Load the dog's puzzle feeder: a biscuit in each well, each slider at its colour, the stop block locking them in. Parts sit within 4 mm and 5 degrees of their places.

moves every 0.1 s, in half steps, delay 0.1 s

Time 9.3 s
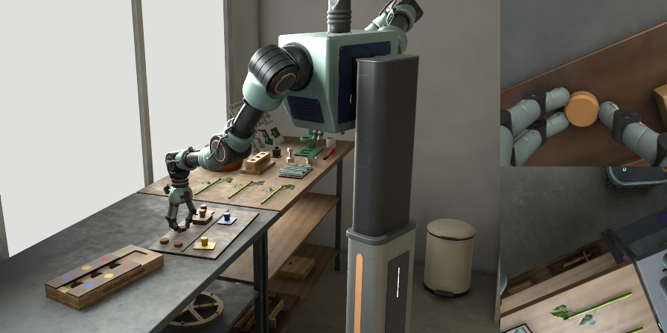C516 R571616772500600500428500430126t500425646i512574647m488574647e632507763 L437683718500600500571500570022t500520645i512481647m488480646e484598659

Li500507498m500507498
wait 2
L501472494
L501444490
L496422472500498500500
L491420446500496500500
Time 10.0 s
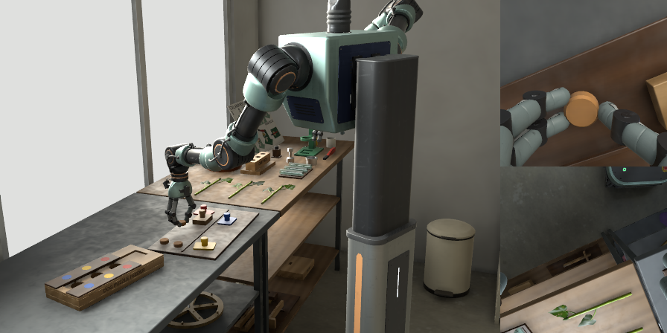C516 R571616772500600500428500430126t500425646i512574647m488574647e632507763 L437675717500600500571500570022t500520645i512481647m488481646e486600657

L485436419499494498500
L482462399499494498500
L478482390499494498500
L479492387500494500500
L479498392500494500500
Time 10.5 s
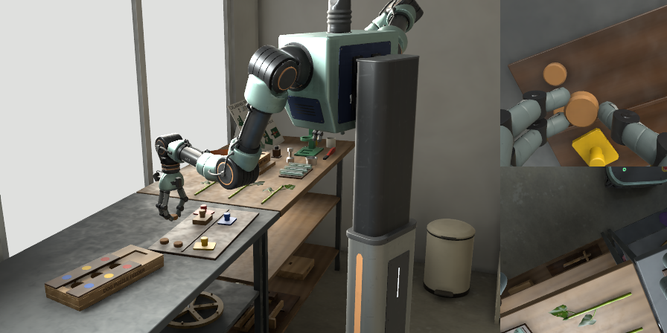C516 R571616772500600500428500430126t500425646i512574647m488574647e632507763 L432664691500600500567500574022t500520645i512481647m488481646e488612634

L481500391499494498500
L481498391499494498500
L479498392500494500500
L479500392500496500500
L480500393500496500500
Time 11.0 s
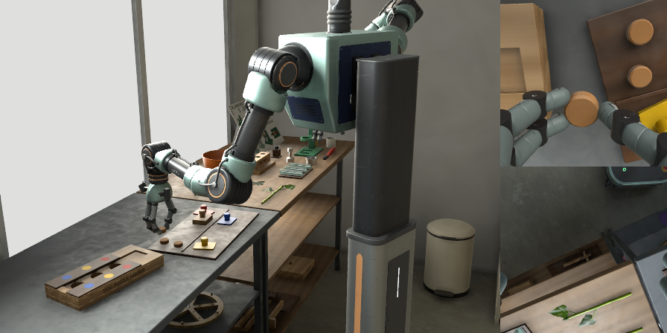C516 R571616772500600500428500430126t500425646i512574647m488574647e632507763 L427664663500600500563500578022t500520645i512481647m488481646e483612606

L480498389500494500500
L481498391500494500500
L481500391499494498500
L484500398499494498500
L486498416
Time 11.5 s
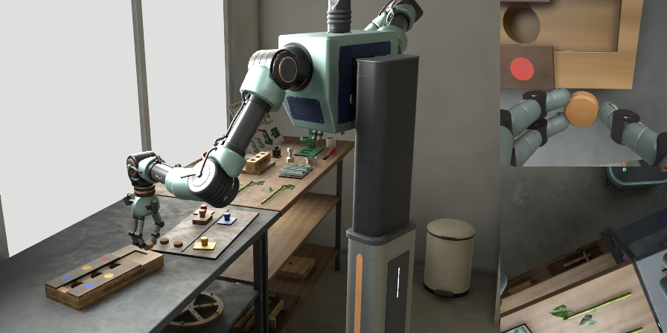C516 R571616772500600500428500430126t500425646i512574647m488574647e632507763 L421664634500600500559500581022t500520645i512481647m488481646e475597576

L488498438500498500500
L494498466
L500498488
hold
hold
